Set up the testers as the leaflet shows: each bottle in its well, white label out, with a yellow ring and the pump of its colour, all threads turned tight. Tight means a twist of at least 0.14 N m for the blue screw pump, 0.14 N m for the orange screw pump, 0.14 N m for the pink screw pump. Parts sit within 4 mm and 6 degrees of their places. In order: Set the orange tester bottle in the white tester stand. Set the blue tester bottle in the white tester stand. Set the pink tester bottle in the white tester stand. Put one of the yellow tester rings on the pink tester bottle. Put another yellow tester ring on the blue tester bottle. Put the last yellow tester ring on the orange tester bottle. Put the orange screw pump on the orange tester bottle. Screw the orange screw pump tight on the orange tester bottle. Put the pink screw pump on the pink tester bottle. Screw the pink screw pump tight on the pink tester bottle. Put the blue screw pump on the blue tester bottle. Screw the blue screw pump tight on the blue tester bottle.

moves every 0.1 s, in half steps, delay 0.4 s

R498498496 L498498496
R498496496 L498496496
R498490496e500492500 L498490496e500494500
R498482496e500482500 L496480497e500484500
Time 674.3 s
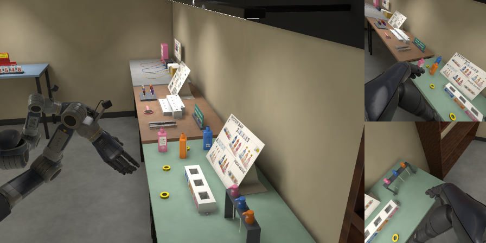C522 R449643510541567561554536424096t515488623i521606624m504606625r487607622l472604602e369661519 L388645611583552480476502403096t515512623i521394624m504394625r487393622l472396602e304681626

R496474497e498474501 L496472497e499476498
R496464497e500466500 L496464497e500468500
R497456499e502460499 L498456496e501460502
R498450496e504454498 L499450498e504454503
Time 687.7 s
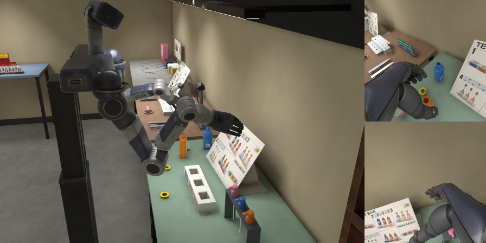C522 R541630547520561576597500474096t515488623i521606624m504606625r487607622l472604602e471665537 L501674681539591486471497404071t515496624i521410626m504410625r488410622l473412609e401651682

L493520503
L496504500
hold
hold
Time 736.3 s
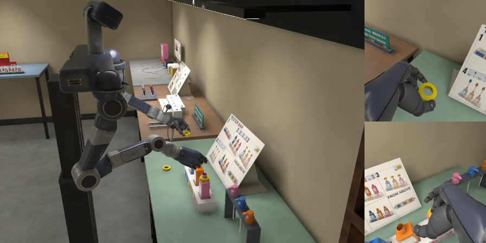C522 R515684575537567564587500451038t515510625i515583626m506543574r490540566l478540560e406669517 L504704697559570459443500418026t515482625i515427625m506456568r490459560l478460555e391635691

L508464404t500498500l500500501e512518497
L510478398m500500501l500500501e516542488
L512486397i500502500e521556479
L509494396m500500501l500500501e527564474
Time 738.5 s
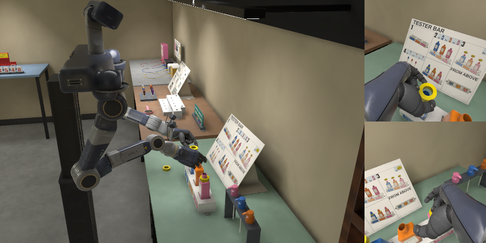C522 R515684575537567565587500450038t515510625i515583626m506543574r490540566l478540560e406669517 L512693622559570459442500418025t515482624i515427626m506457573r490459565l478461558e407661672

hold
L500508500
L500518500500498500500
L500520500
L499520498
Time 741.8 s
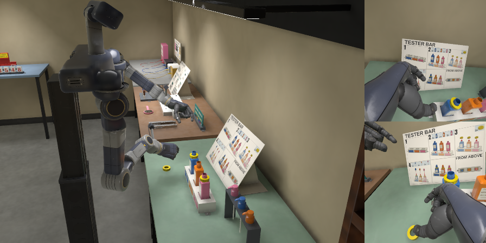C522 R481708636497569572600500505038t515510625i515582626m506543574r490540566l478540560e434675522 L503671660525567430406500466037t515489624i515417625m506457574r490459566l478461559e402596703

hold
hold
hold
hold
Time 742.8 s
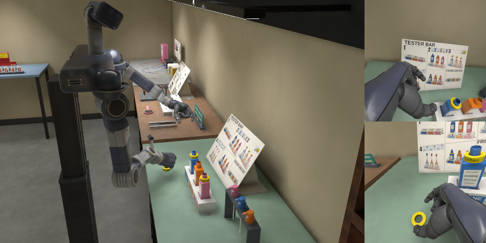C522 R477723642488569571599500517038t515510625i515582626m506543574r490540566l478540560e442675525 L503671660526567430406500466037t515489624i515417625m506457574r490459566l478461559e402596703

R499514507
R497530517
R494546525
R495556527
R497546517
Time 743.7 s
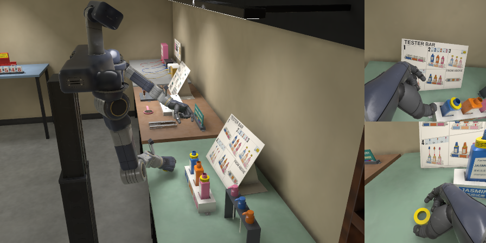C522 R477733648488569571598500517038t515510625i515582626m506543574r490540566l478540560e449674533 L503671660526567430406500466037t515489624i515417625m506457574r490459566l478461559e403596703

Rt500511499i501488499m500500497r500500497l501500498
Rt500519497i501482497
Rt500520497i501481497m500500497r500500497l501500497
Rt501530492i503472491m500500497r500500497
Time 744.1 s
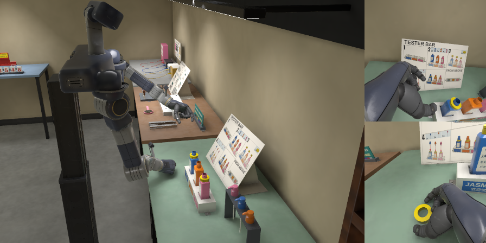C522 R476737649488569571599500517038t516510625i515583626m506543574r490540566l478540560e451673536 L503671660526567430406500466037t515489624i515417625m506457574r490459566l478461559e402596703

R498496496t502531491i504470490m500500497r500500497l500500498
R498482496t501529492i503472491m500500497r500500497l500500498
R500460496500502500500t501523494i502478494m500500497r500500497l500500498
R506434489500510500500t501515497i500485497m500500497l500501498
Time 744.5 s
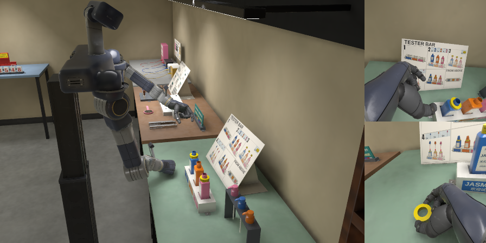C522 R476737649488569571599500517023t517520624i516572625m506543571r490540563l479540557e451673536 L503671660526567430406500466037t515489624i515417625m506457574r490459566l478461559e403596703

R510414480502516499500t500506499i501494499m500500497r500501497l500501498
R514406474500520500500t500502500i500496500l500501498
R520406468500524500500i501497500m500501500r499502499
R524408462500526500500m500501502r499501501l500500501
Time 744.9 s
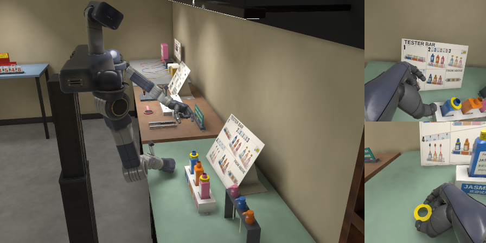C522 R477733648488569571599500517022t516520624i515572625m506543567r490540560l479540555e450673534 L503671660526567430406500466037t515489624i515417625m506457574r490459566l478461559e402596703

R530414455500528500500r500500502
R535422448502528499500t500503500i500497500m500500503r500500503l501499502
R541430441502528499500t501502500i500498500l501499502
R548446433500528500500m500500503r500500503l501499502
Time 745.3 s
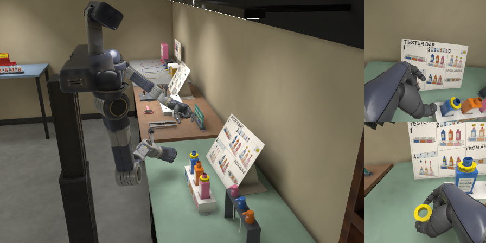C522 R480714643499569572600500502025t515519624i515573625m506543564r490541557l478541552e444675528 L503671660526567430406500466037t515489624i515417625m506457574r490459566l478461559e402596703

R554462426500528500500t500501500i500499500r500499502l500500502
R557476420502528499500m500500503r500499502l500500502
R557488420501526497500r500499502
R557494420499524498500
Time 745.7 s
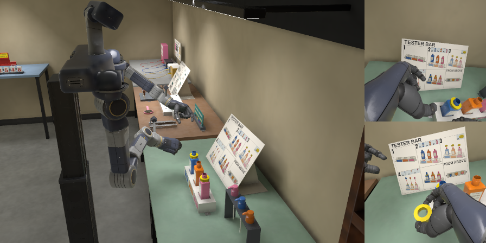C522 R489697632514569571598500481025t515518625i515573626m506544568r490542560l479540555e439675525 L503671660526567430406500466037t515489624i515417625m506457574r490459566l478461559e403596703

R559492419500524500500m500500501l500500501
R557494420500524500500r500500501
R552498427500522500500m500500501
R535510448500516500500
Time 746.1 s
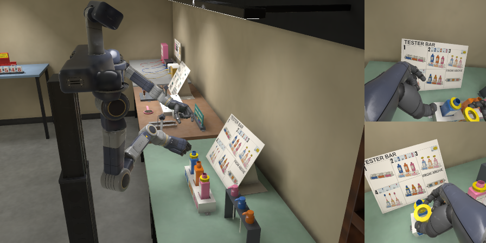C522 R502691615528569567592500461026t516518625i515574626m506544571r490540563l479540557e432675521 L503671660526567430406500466037t515489624i515417625m506457574r490459566l478461559e403596703

R518518472500510500500
R506514489
R500504496
hold
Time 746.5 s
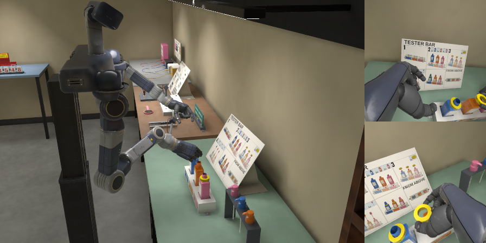C522 R515690598539569561584501446026t516518625i515574626m506544572r490540564l478540558e427675520 L503671660526567430406500466037t515489624i515417625m506457574r490459566l478461559e403596703

Rm500500501
R499502498
R499508498499500498500
R498514496
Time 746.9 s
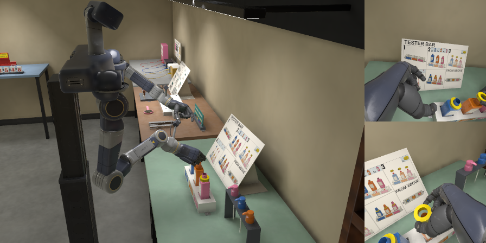C522 R518693595541569559582501442026t516518625i515574626m506544572r490540564l478540558e426674520 L503671660526567430406500466037t515489624i515417625m506457574r490459566l478461559e402596703

R498518496
R498520496
R499524498
R499528498
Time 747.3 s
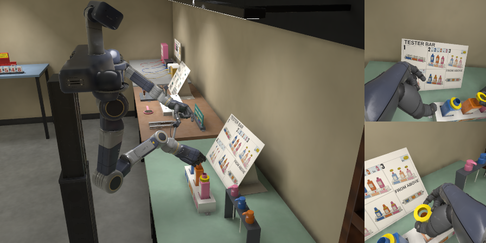C522 R518694595542569559582500442026t516518625i515574626m506544573r490540564l478540558e426674520 L503671660526567430406500466037t515489624i515417625m506457574r490459566l478461559e402596703

R498526496
R498520496
hold
hold
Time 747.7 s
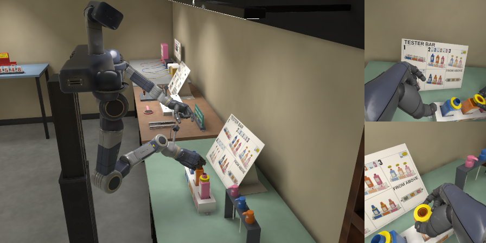C522 R518699595542569559582500442026t516518625i515574626m506544573r490540564l478540558e425674520 L503671660526567430406500466037t515489624i515417625m506457574r490459566l478461559e402596703

R496500497
hold
Rt500501500i500499500
R499500498t499500500i500499500
R499498498t500499500i500501500
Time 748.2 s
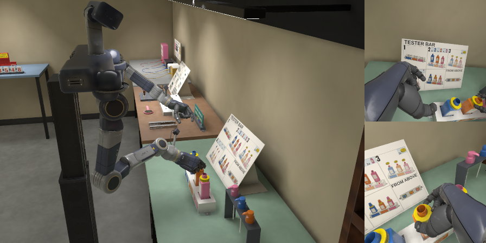C522 R518703594542569559582500442026t516518625i515574626m506544573r490540564l478540558e424674519 L503671660526567430406500466037t515489624i515417625m506457574r490459566l478461559e402596703

R495486494t500497500i500502500
R492468488t500496500i500504500
R492446477502496499500t500494500i500507500
R491434467502490499500t500494500i500507500m500500501r500500501l500500501
R498444453500478500500t499496500
R507460439500468500500r500500501
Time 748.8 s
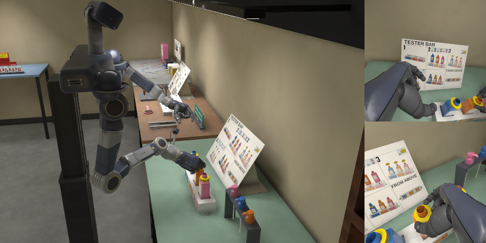C522 R517701594542569559582500442028t516516625i515575626m506544573r490540564l478540558e424674519 L503671660526567430406500466037t515489624i515417625m506457574r490459566l478461559e403596703

R511468435502466499500r500500501l501499501
R512470437504466498500
R511474439502466499500t500501500
R512472437502464499500
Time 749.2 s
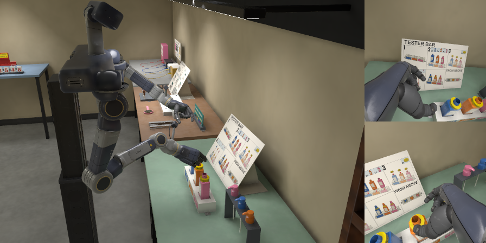C522 R516689586534569564588500453038t515510625i515582626m506544574r490540565l478540559e416672518 L503671660526567430406500466037t515489624i515417625m506457574r490459566l478461559e402596703

R513470434502460499500
R509472445503464496500
R505480460503474496500
R501488478502486499500
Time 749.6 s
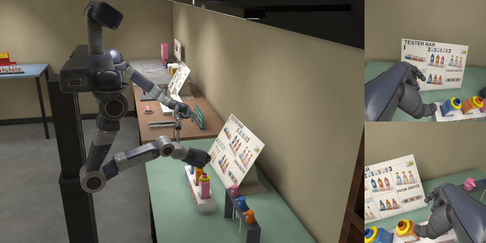C522 R519683572517568571597501476038t515510625i515583626m506544574r490540566l479539560e412671518 L503671660526567430406500466037t515489624i515417625m506457574r490459566l478461559e403596703

hold
hold
hold
R499500498
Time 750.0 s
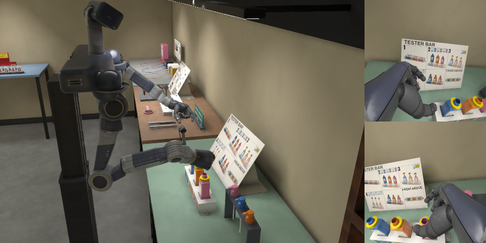C522 R520678563502567574600499498038t515511625i515583626m506544574r490540566l479539560e420674523 L503671660526567430406500466037t515489624i515417625m506457574r490459566l478461559e403596703

hold
Rt500496500i501505500m499500507
Rt500489501i504513501m499506526
Rt500482499i505518499m499531545
Rt500482498i504514499m501555542
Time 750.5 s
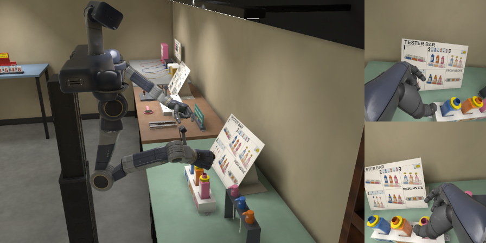C522 R520678562501567574600499500038t515511625i515583626m506544574r490540566l479539560e421674524 L503671660526567430406500466037t515489624i515417625m506457574r490459566l478461559e402596703

Rt500488497i503507498m504554524
Rm500534505
R498500496m500515499
Rt500499500m499506500
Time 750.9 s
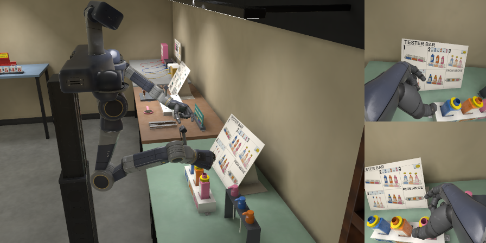C522 R520678562501567574600500500051t515503626i519594627m504544591r490540566l479539560e421674524 L503671660526567430406500466037t515489624i515417625m506457574r490459566l478461559e402596703

hold
hold
hold
R508500483495492498500t500511502i500497500m500494500
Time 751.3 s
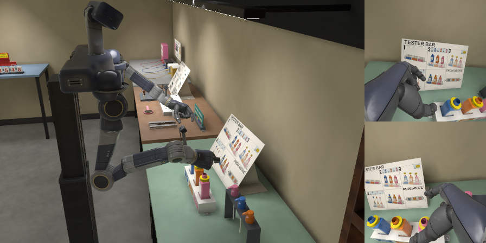C522 R520678562501567574600499500096t515489623i523601626m507604625r490540566l479539560e421674524 L503671660526567430406500466037t515489624i515417625m506457574r490459566l478461559e402596703

R518500467489482496500t500517502i500491500m500488500
R533502447482472495500t500515501m500488500
R542504429477464493500t500510500m500488500
R548504422474460492500t500509500i500494499m500488500
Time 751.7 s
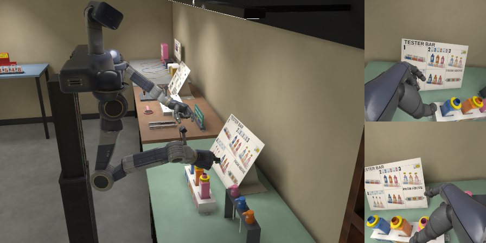C522 R520678561500567574600499500096t515488623i523601626m507606625r490540566l479539560e421674524 L503671660526567430406500466037t515489624i515417625m506457574r490459566l478461559e402596703

R547504421472458491500t500506500i500491500m500488500
R546502419472458491500i500490500m500489500
R543502418473458489500t500503500i500491500m500495500
R544502420474458486500i500497500m500497500
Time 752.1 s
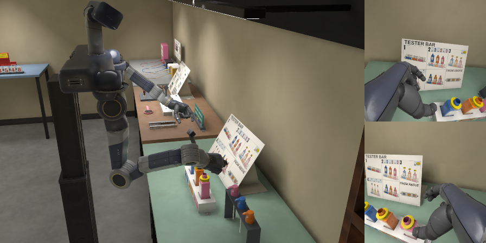C522 R528679549488577562597497523070t515506625i523592626m507591625r490540566l479539560e440675529 L503671660526567430406500466037t515489624i515417625m506457574r490459566l478461559e403596703

R544504420474458483500t500503500i500497500
R544506420477458480500t500503500
R541506419481458478500i500497499m500497499
R541504419482458475500t500511499i500493499m500494499r500500498l500501498
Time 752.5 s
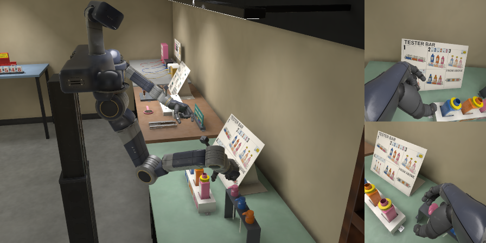C522 R538681530478589539585498553053t515512625i523580626m507579625r490540566l479539560e465669527 L503671660526567430406500466037t515489624i515417625m506457574r490459566l478461559e402596703

R541504419484460475500t500501500i501500500m499500500r500500501l500501500
R539506424484460475500m500502501r500500501l500500501
R535506428484462476500t500496500i500504500
R526504443488472484500
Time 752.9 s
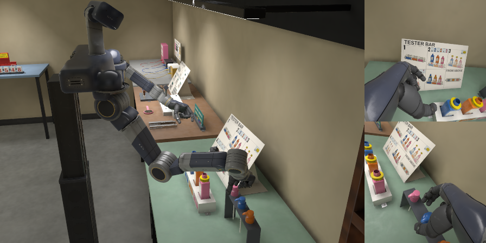C522 R548682512482597518563497578047t515515625i523577625m507577625r490540566l479539560e480660517 L503671660526567430406500466037t515489624i515417625m506457574r490459566l478461559e402596703

R518502463490482489500
R508500483495490494500
hold
hold
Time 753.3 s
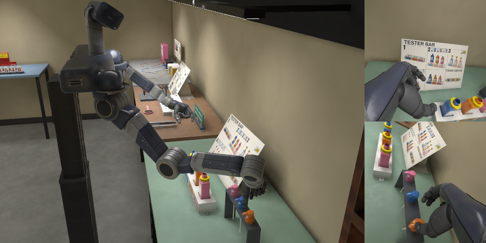C522 R557684495496600503537498593046t515516625i524578625m506577626r490540566l479539560e488649505 L503671660526567430406500466037t515489624i515417625m506457574r490459566l478461559e402596703

hold
hold
R498498501
hold
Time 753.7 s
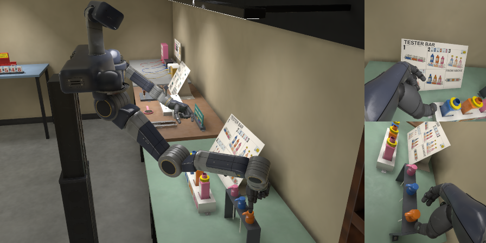C522 R559684492499600500531500595047t515516624i524578625m507577626r490540566l479539560e490645502 L503671660526567430406500466037t515489624i515417625m506457574r490459566l478461559e402596703

R496498502
hold
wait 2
R497514499499500498500
R496532497
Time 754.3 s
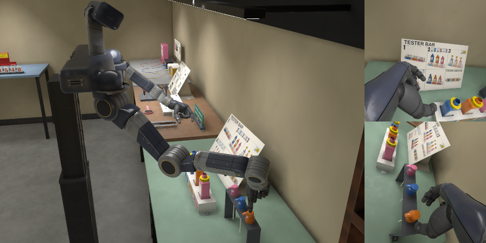C522 R559684492499600500531500595047t515516624i524578625m507577626r490540566l479539560e490645502 L503671660526567430406500466037t515489624i515417625m506457574r490459566l478461559e402596703

R496548497
R499556498
R497548499
R497532499
R497516499
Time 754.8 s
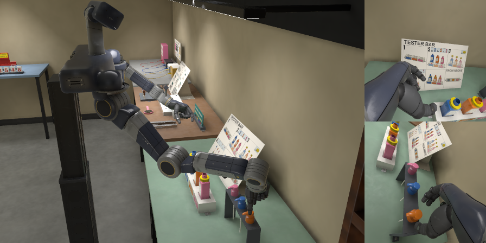C522 R559687492500600500531500595047t515516624i524578625m507577626r490540566l479539560e489646502 L503671660526567430406500466037t515489624i515417625m506457574r490459566l478461559e402596703

hold
hold
hold
hold
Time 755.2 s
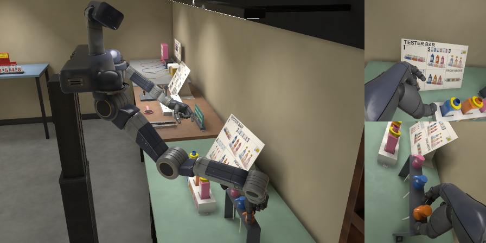C522 R559698492500600500531500595047t515516624i524578625m507577626r490540566l479539560e489647502 L503671660526567430406500466037t515489624i515417625m506457574r490459566l478461559e402596703

Rt500505500i500496500m500495500
Rt500513500i500488500m500487500
Rt500513500
Rt500504500i500490500m500494499
Rt500499500i500498500
Rt501516495i499494498m499491496r500500498l500500498
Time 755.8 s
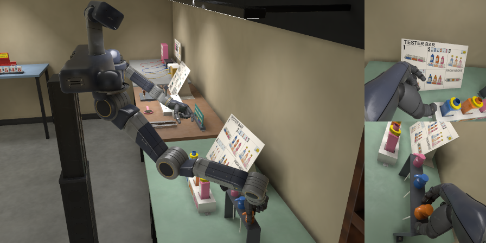C522 R559698492500600500531500595045t515517624i524577625m507577626r490540566l479539560e488647502 L503671660526567430406500466037t515489624i515417625m506457574r490459566l478461559e402596703

R497500499t503533488i498488496m499485494r500500497
Rt505541481i498482493m499480491l501500497
R497496499t505539482i498481493r500500497l501501497
R497478499t504538483r500500497
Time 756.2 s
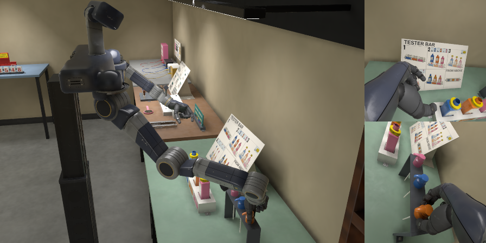C522 R559698492500600500531500595028t515524625i524567626m507567625r490540566l479539560e488647502 L503671660526567430406500466037t515489624i515417625m506457574r490459566l478461559e402596703

R497454499t504536484i497481494m499481492r500500497l501500498
R498424501t503532487i497483495m499483493r500500497l500500498
R496402502t503529489i497486496m499485494l500500498
R496392502t502526491i498487496m500487495r500501497l500500498
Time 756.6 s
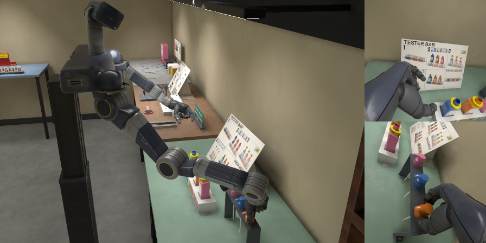C522 R559698492500600500531500595023t515528624i524567625m506565625r490540563l479539557e488647502 L503671660526567430406500466037t515489624i515417625m506457574r490459566l478461559e402596703

R496390502t502523492i498488496m500488495l500501498
R495390504t501521493i498489497m500489496l500501498
R492396515500502500500t501520494i498490497r499501498
R480420542500504500500l500501499e493500486
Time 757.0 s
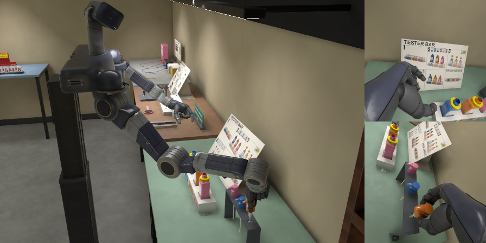C522 R559683492500600499531500595023t515528624i524567625m506565625r490540560l479540554e490646502 L503671660526567430406500466037t515489624i515417625m506457574r490459566l478461559e402596703

R469446574r499501499l500501499e467528478
R458472595503502501500t502522493i499489497r500502499e465540492
R455484603503504501500t502525492i499488497m500488496e471542514
R455490603503504501500t502527491m500487495e475538518
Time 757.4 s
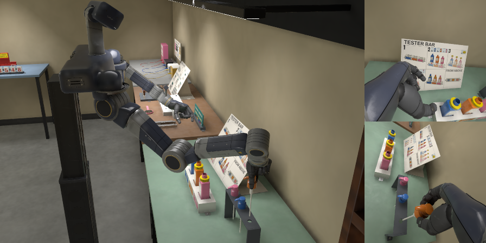C522 R558659493501600499532500595024t515527624i523567625m506565625r490541557l479541552e494639502 L503671660526567430406500466037t515489624i515417625m506457574r490459566l478461559e402596703

R458494604503504501500i498487496e475530507
R457496602t502525491e474524497
R456498600503504501500e479516492
R456500600503504501500t502523492i498489497m499488495e484510490
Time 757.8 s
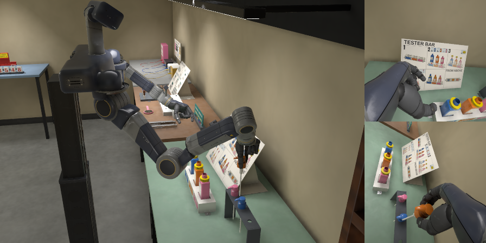C522 R551651512501600499534501594024t515527624i524567625m506565625r490543556l478542551e488647500 L503671660526567430406500466037t515489624i515417625m506457574r490459566l478461559e402596703

R457500602502504499500e493506499
R457502602502504499500e498510519
R457504602503504501500
R457506602501504502500
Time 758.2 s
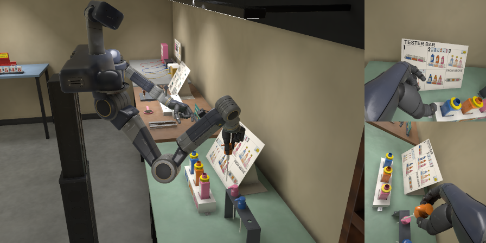C522 R542650535501600499537500593024t515527624i524567625m507565625r490543556l478542551e482652501 L503671660526567430406500466037t515489624i515417625m506457574r490459566l478461559e402596703

R456508600500504500500
R458512599
R457516597502504499500
R458520595
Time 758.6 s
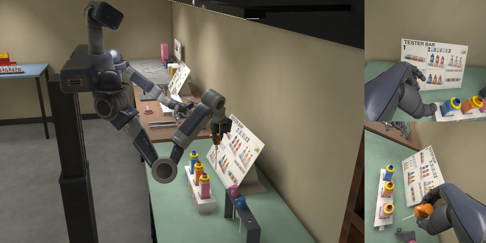C522 R533650558501600500540500592024t515528624i523567625m506565625r490543556l478542551e482655504 L503671660526567430406500466037t515489624i515417625m506457574r490459566l478461559e402596703

R461522587502504499500
R472526562
R483526534
R493516512t501523493
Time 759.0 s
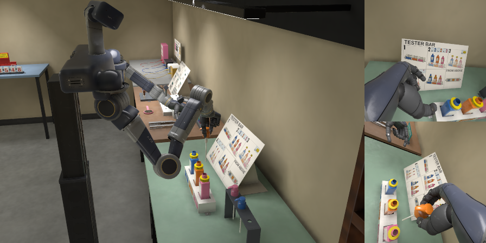C522 R524653580500600499542500591024t515528624i523567625m506565625r490543556l478542551e483657514 L503671660526567430406500466037t515489624i515417625m506457574r490459566l478461559e402596703

R497506499
hold
hold
Rt500522493i499489497
